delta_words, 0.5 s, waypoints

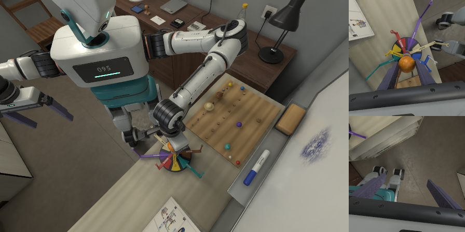R -494 511 262, 0 100 0, -98 0 -19, 128. L -31 608 192, 0 100 0, -52 0 85, 50. Base. Camera 785, -4 88 47, 100 5 0

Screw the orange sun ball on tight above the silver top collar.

R right 0 tipaway 0 L right 0 cw 3 close 5 B500500500
